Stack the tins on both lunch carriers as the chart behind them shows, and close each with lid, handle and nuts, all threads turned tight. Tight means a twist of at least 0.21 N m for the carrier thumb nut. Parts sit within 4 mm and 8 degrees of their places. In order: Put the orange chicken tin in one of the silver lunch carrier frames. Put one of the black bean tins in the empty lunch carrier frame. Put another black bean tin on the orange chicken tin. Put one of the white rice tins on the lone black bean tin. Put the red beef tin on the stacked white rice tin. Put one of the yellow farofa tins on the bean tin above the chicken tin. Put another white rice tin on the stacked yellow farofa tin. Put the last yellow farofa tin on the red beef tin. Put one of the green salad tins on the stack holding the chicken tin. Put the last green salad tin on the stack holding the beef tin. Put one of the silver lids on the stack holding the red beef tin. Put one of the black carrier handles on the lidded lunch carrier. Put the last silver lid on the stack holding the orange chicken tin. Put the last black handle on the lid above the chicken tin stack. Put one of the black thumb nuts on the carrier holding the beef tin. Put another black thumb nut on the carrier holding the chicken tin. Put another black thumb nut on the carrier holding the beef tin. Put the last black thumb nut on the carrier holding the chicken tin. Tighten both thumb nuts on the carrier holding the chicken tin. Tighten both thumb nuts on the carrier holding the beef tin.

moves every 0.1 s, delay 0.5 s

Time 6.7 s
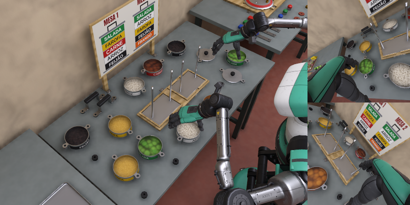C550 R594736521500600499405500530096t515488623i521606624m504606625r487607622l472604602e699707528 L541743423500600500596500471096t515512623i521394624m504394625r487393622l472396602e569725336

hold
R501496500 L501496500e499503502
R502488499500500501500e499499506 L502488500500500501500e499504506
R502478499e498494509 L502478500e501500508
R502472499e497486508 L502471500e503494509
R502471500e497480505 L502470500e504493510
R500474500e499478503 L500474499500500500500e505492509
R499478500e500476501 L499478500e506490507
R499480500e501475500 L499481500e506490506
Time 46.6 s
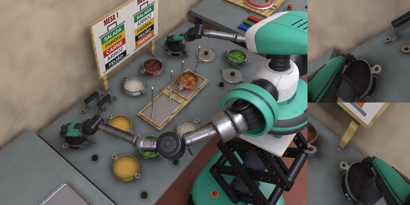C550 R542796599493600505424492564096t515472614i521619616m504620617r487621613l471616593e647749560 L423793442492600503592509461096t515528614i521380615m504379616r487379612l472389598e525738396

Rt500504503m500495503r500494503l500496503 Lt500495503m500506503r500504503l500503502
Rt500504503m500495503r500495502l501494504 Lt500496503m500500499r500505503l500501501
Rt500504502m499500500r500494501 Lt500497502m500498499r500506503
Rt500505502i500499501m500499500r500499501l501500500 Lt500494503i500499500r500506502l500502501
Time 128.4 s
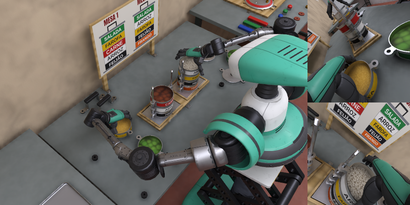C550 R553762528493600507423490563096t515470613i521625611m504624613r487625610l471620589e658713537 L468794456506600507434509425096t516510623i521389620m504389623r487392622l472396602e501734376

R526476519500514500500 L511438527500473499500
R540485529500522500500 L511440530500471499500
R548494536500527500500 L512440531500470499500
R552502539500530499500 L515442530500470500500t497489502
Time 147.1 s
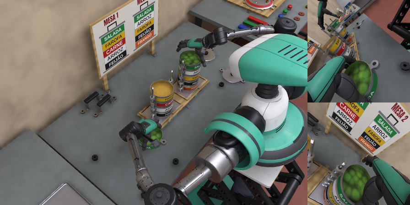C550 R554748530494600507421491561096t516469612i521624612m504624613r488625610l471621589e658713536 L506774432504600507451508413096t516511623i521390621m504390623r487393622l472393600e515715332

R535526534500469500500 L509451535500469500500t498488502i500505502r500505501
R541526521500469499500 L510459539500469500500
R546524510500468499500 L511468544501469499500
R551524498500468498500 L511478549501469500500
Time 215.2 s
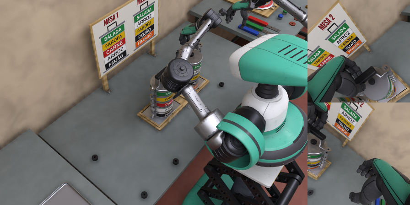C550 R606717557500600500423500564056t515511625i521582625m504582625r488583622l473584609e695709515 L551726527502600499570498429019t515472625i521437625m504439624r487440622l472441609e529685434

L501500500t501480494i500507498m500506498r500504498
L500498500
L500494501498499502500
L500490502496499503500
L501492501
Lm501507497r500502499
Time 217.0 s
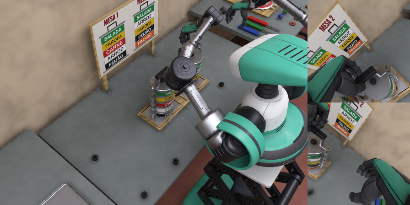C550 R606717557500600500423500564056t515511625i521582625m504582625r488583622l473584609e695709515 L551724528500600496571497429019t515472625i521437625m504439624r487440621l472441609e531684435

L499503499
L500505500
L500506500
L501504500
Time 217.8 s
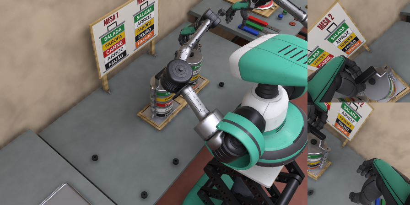C550 R606717557500600500423500564056t515511625i521582625m504582625r488583622l473584609e695709515 L551726527503600499569497428019t515472625i521437625m504439624r487440621l472441609e528686434

L500501499501500500500
L500503500
L500505500
L500506500
L500505499
L500505499
L500505500
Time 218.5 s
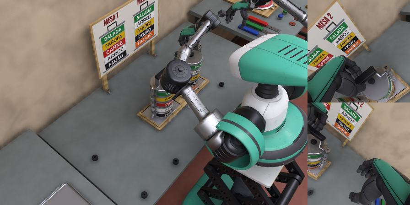C550 R606717557500600500423500564056t515511625i521582625m504582625r488583622l473584609e695709515 L551727527503600500569497428019t515472625i521437625m504439624r487440621l472441609e528686434

L500503500
Le500497498
hold
hold
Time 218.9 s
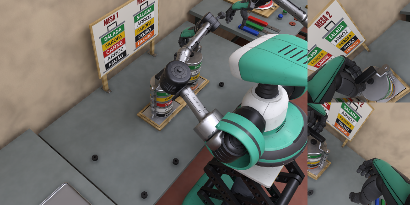C550 R606717557500600500423500564056t515511625i521582625m504582625r488583622l473584609e695709515 L551729527503600500569498428019t515472625i521437625m504439624r487440621l472441609e527687434

hold
Lt500490498i500504499m500503499r500501500
L500500500t499500500i500501500m500501500r500500501
Lt500501500i500499500m500499500r500499500l500499500
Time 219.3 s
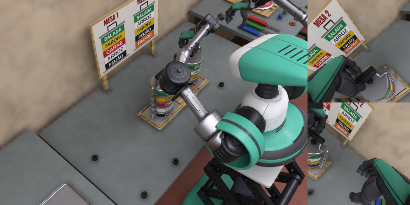C550 R606717557500600500423500564056t515511625i521582625m504582625r488583622l473584609e695709515 L551731527503600500569498428019t515472625i521437625m504439624r487440621l472441609e527688434

Lt500501500i500498500m500498500r500498500l500498500
Lt500501500i500497500m500497500r500497499l500497500
Lt500502500i500497500m500497500r500497500l500496500
Lt500508499i500492500m500492500r500489500l500490500
Lt500511499i500487500m500487500r501488501l499487501
Lt500510499m500488501r501488500l500487500
Lr500491500l501489500
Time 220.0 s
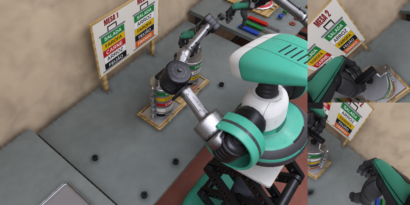C550 R606717556500600500423500564056t515511625i521582625m504582625r488583622l473584609e695709515 L551731527503600500569498428023t515474625i521435625m504437625r487439621l472440609e527687434

Lt500502500i500499500r500495500
hold
hold
hold
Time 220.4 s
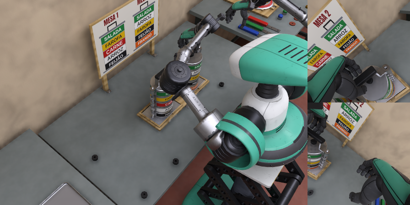C550 R606717557500600500423500564056t515511625i521582625m504582625r488583622l473584609e695709515 L551731527503600500569498428038t515481625i521426625m504428625r487429622l472429609e527687434

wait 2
L500496500
L500490500
L500481500
L500473499
L500473499
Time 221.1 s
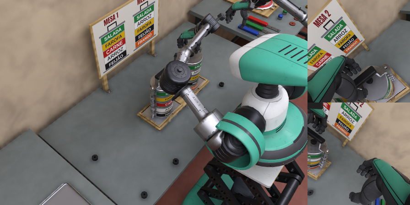C550 R606717557500600500423500564056t515511625i521582625m504582625r488583622l473584609e695709515 L551731527503600500569498428050t515486624i521421625m504421626r487421622l473419610e527687434

L500480500
L501489500
L500495500
hold
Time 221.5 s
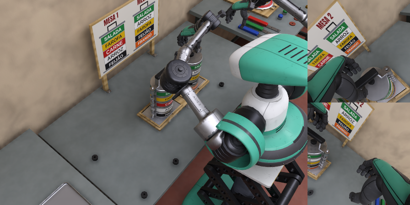C550 R606717557500600500423500564056t515511625i521582625m504582625r488583622l473584609e695709515 L551726527503600500569498428050t515486624i521421625m504421626r487421622l473419610e528686434

hold
hold
B498499500
B491495500
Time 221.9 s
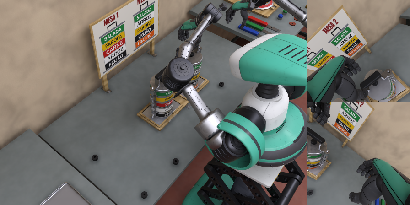C550 R606717556500600500423500564056t515511625i521582625m504582625r488583622l473584609e695709515 L551719527503600500569498428050t515486624i521421625m504421626r487421622l473419610e529683433

B481489500
B472482500
B465478500
B460475500
L502500500 B458475500
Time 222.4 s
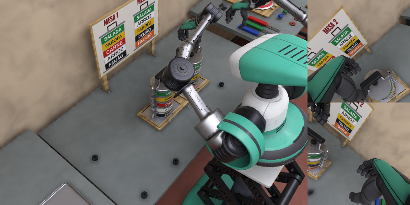C550 R606717556500600500423500564056t515511625i521582625m504582625r488583622l473584609e696709515 L551719527503600500569498428050t515486624i521421625m504421626r487421622l473419610e529683433

B459475500
B463478500
B469482500
B478487500
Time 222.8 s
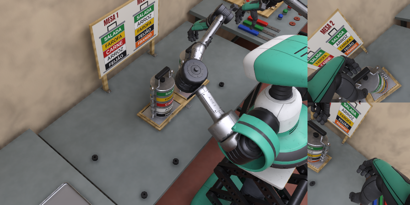C550 R620717555500600500423500564056t515511625i521582625m504582625r488583622l473584609e707709513 L565719525503600500569498428050t515486624i521421625m504421626r487421622l473419610e541683432

B488492500
hold
hold
hold
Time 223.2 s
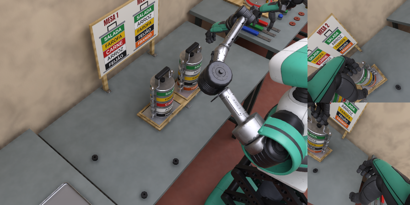C550 R639717552500600500423500564056t515511625i521582625m504582625r488583622l473584609e726709510 L584718522503600500569498428050t515486624i521421625m504421626r487421622l473419610e560683429

hold
hold
hold
hold
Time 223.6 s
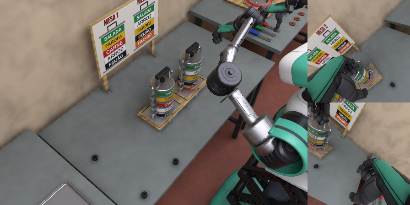C550 R644717551500600500423500564056t515511625i521582625m504582625r488583622l473584609e733709509 L589719522503600500569498428050t515486624i521421625m504421626r487421622l473419610e567683428

hold
hold
hold
hold
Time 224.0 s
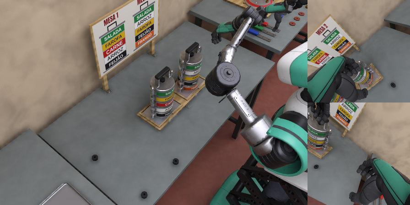C550 R644717551500600500423500564056t515511625i521582625m504582625r488583622l473584609e733709509 L589719522503600500569498428050t515486624i521421625m504421626r487421622l473419610e567683428

Rt500497500i499504501m500494498r500498499
Rt500490501i497512501m501478488r500483494l501491501
Rt500482500i495517500m501466470r501463475l503472494
Rt500481498i495517497m502470458r502463456l506456471
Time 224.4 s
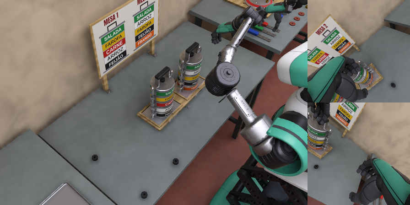C550 R644717551500600500423500564056t515511625i521582625m504582625r488583622l473584609e733709509 L588719522503600500569498428050t515486624i521421625m504421626r487421622l473419610e567683428

Rt500487497m501485468r499478455l504467456
Rr501495472l502487464
Rm501499493r501500490l500499483
Rm500500495r501500497l500500493
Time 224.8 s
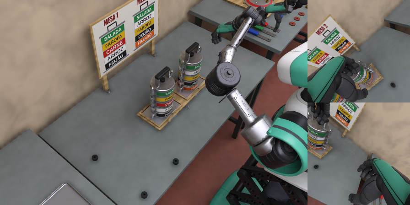C550 R644717551500600500423500564059t515504625i519591626m505566617r488571618l473578609e733709509 L589719522503600500569498428050t515486624i521421625m504421626r487421622l473419610e567683428

Rl501500496
Rr500500499l501500496
hold
Rl500500499
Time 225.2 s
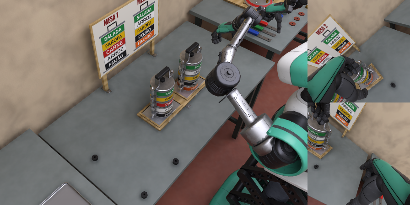C550 R644717551500600500423500564069t515488623i515601625m506543579r489540568l478539566e733709509 L589719522503600500569498428050t515486624i521421625m504421626r487421622l473419610e567683428

hold
hold
hold
hold
R495507497t500509502i500499500 L495503492
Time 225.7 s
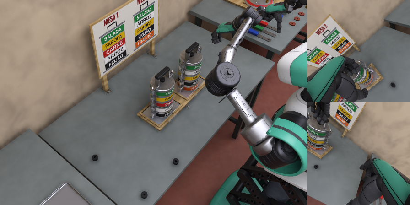C550 R644717551500600500423500564069t515488623i515601625m506544575r490540566l478539560e733709509 L589719522503600500569498428050t515486624i521421625m504421626r487421622l473419610e567683428

R488517494t500515502i500493500 L490507483
R478532490t500517501i500491500 L480513468500499500500
R470543486t500513500i500493499 L473518457
R465550484t500511500i500491499 L468521449500499500500e460508455
R464551483t500513500i500489500 L467522447499499500500e464506450
R464551483t500506500i500488500 L467521447499499500500
R464551483t500503500i500495500 L468521448499499500500
R464552483t500502500i500495500 L468522448499499500500
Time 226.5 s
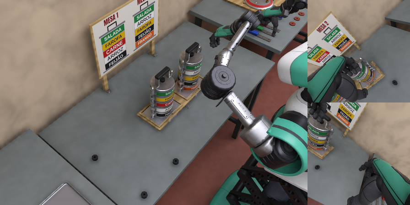C550 R640724549500600500423500564051t515502625i515593626m506544575r490540566l478539560e733709509 L585721516503600500569498428050t515486625i521421625m504421626r487421622l473419610e560684423

R464552484 L468522448499499500500
R464552484t500499500i500499500 L468522447499499500500e488514439
R465551484t500505499i500494499m500500499r500500499l501500499 L468522447
R468547485t500502500i499499500l501500500 L468521448500499501500
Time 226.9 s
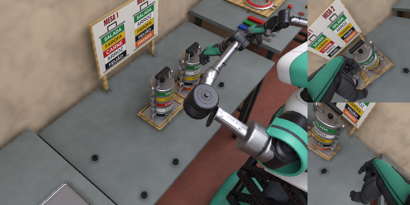C550 R625744543500600500423500564031t515516624i515580626m506544575r490540566l478539560e728709514 L572730495503600501571499429050t515486625i521421625m504421626r487421622l473419610e545687403

R473541488t500505499i500495499 L468522448500498500500
R483530494t500499500i500502500m500500501 L468522448499498500500
R493521497 L468522448
R499510499 L468521449500499501500
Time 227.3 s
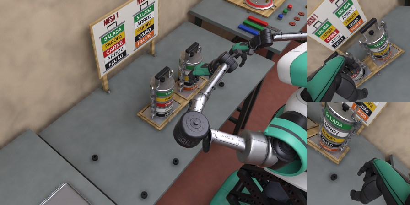C550 R611765536501600500423501564028t515517624i515576626m506543575r490540566l478539560e716712523 L559739474502600501572499430050t515486625i521421625m504421626r487421622l473419610e537694380

R500503500 L469521448
L468521448500499500500
L468522448499499500500
L467522449500498501500
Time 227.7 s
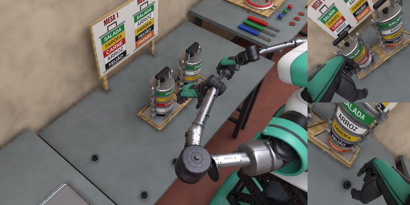C550 R600782531501600500423501564023t515520624i515573625m506543574r490540566l479539560e703719528 L546748453502600501573499432050t515486625i521421625m504421626r487421622l473419610e538702354

L468522449e540510464
Re500496501 L468521448e538510470
L468522448500499500500e536509476
L467519449500498501500e531504481
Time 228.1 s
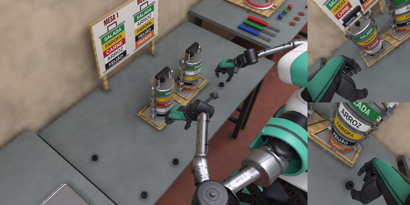C550 R600785531500600500423500564026t515519624i515575625m506543575r490540566l479539560e702720528 L534757433501600501573499432050t515486625i521421625m504421626r487421622l473419610e550709330

L469524448e525503486
L468521449e520501490
L468521450500499501500e515499493
L471520454e511501495
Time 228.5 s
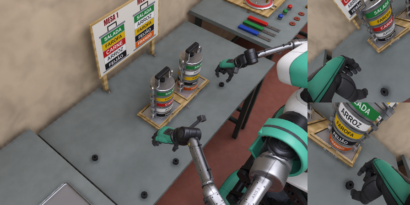C550 R600785531501600500423500564026t515519624i515575625m506543575r490540566l479539560e702720528 L521766412501600500574499433050t515486625i521421625m504421626r487421622l473419610e566713315

L476518462500499501500
L485516476500499500500
L493513489
L499509497
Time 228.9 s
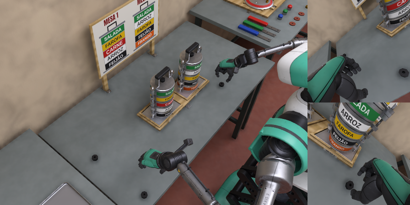C550 R600785531500600500423500564026t515519624i515575625m506543575r490540566l479539560e702719528 L508775391501600500576500434050t515486625i521421625m504421626r487421622l473419610e577714308

hold
hold
hold
hold
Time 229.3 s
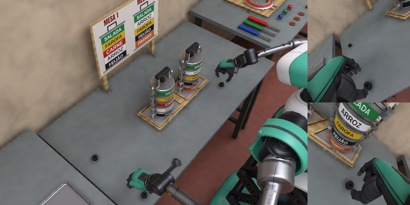C550 R600785531500600500423500564026t515519624i515575625m506543575r490540566l479539560e702720529 L499782376500600501576500436050t515486625i521421625m504421626r487421622l473419610e579715307

hold
Lt500503501i499496501m500504498r500501500
Lt500510501i498487501m500520487r500515494l501506500
Lt500519500i496479500m501533468r502534477l503525492
Lt500521498i495479497m502527459r502535458l506541472
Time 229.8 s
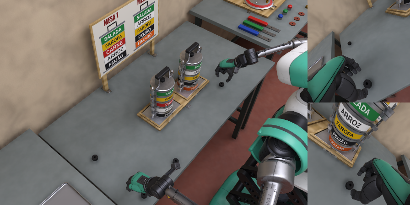C550 R600785531500600500423500564026t515519624i515575625m506543575r490540566l479539560e702720529 L498785375500600500577500436050t515486625i521421625m504421626r487421622l473419610e579714307

Lt500516497m501513469r500522457l505532457
Lt500508498r501506470l502514461
Lm500502493r501501490l501502481
Lm501500495r500500498l501500496
Lr500500498l501500498
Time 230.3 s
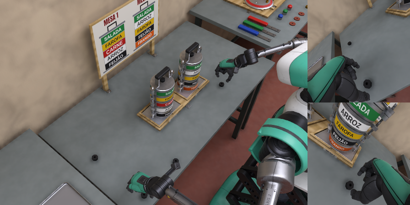C550 R600785531500600500423500564026t515519624i515575625m506543575r490540566l479539560e702720529 L498784375500600500577500436060t515501625i518402626m505450601r491448606l475438605e579714307

L500500500500499500500t500497501i500503501r500499497l500499497
R501504500500497501500 L500503499500496500500t500492502i500508501m500500499
R501509499500492501500 L501508499500491500500t500489501i500511500
R502518499500487500500 L502516498500485500500t500488500i500510499
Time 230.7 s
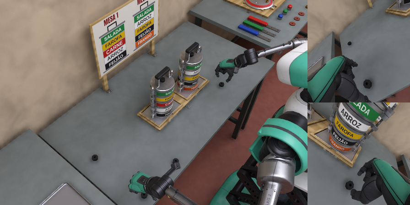C550 R600785531500600500423500564026t515519624i515575625m506543575r490540566l479539560e702720529 L498784375500600500577500436070t515512623i515398625m506457577r490461569l479462562e579714307

R501524500500485500500 L502522497499482500500t500490499i500509499
R501524500499489500500 L502523497499486500500t500489500i500511500
R501518500 L501519499t500487500i500512500
R500509499 L500511500t500487500i500505500
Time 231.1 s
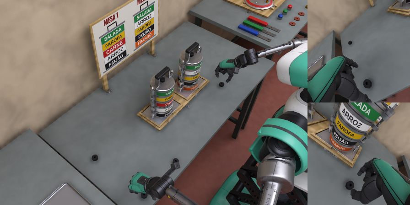C550 R600786531500600500422500562026t515519624i515575625m506543575r490540566l479539560e703720528 L498785375500600500579500438062t515507624i515404626m507456575r490460567l479461560e579714307

Lt500496500i500505500
Lt500498500i500505500r500500499l500500499
Lt500501500i500502500l501500500
Lt500499500i500501500l501500500
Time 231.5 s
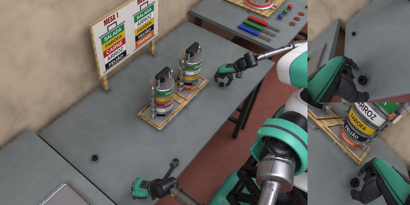C550 R600795531500600500412500548026t515519624i515575625m506543575r490540566l479539560e704721528 L499794374500600500590500455041t515493624i515418625m506456574r490460566l479461560e577714308

Rt500505500i500495500 Lt500493499i500506499m500500499r500500499l500500499
Rt500511500i500490500 Lt500495500i500505500m499500500r500500501l500501500
Rt500507500i500492500 Lt500492500i500509500r500500501
Ri500496499m500500499 Lt500490501i500503501m500500501l500500501
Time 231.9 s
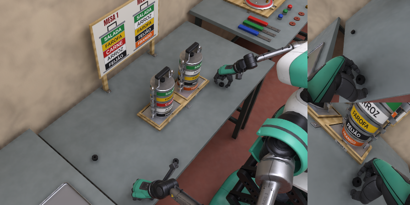C550 R600796531500600500412500548026t515519624i515575625m506543575r490540566l479539560e703722528 L499796374500600500590500456029t515485624i515426625m506456574r490460566l479461559e576714308

Rt500499500i499499500m500500499 Li500504500
Rt500502500i499497500 Lt500496500i500503500
Lt500497499i500506499r500500499l500500499
Rt501503500i501497500 Lt500491497i501512497m500500497r500500497l501500498
Rt501509498i502491498m500500498r500500498l500501498 Lt501483495i502517495l501500497
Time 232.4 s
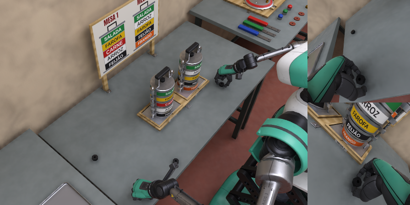C550 R600796531500600500412500548014t515527624i515568625m506543575r490540566l479539560e703722528 L499795374500600500590500456020t515479624i515431625m506457574r490460566l479461559e576714308

Rt502516495i503485495m500500497r500500497l500500497 Lm500500497r500500497
Rt501516495i502484495m500500497r500500497l501500497 Lt502483495i503517495m500500497r500500497l501500497
Rt501517495i502483494m500500497r500500497l501500497 Lt502484495i503515495m500500497r500500497
Ri502484495m500500497r500500497 Lt501486496i502514496m500500497r500500497l501499498
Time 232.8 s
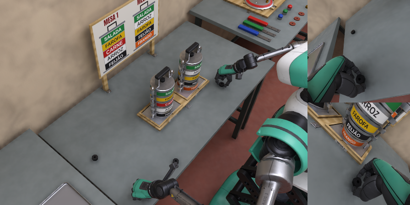C550 R600796531500600500412500548013t515527624i515566625m506543573r490540566l479539560e703722528 L499795374500600500590500456012t515472625i515434626m506457574r490460566l478461560e576714308

Rm500500497r500500497l500500498 Lt501487497i501513496m500500497r500500497l500500498
Rm500500497r500501497l500500498 Lt501488497m500500497l500500498
R500498500 Lt501489497i501511497m500500497r500499497l500500498
R500491500t502517495m500500497r500501497l500501498 Lt501490497i501510497m500500497l500499498
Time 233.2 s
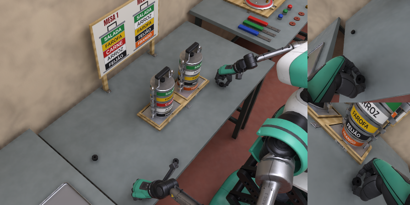C550 R600796531500600500412500548010t515529624i516564625m506543571r490540563l479539557e703722528 L499795374500600500590500456010t515471624i515436625m506456571r490460563l479461556e576714308

R500481501 Lt501491498i501509498
R499465501 Lm500499498r500499499l500499499
R497452502500499500500m500501498r500501499l500501499e505486499 Lt501489497l500499499
R493443503e500484501 Lt501491498m500499499r499498499e502503499
